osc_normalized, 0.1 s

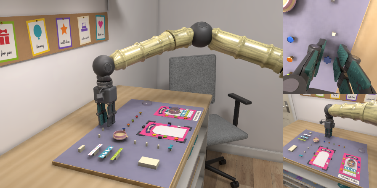R 885 78 48, -1 0 -100, 100 -9 -1, 27. Camera 395 978 498, 33 -89 -31, -94 -35 -1

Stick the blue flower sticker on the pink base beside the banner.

[-0.002, -0.001, -0.001, 0.001, -0.007, 0.000, 0.75]
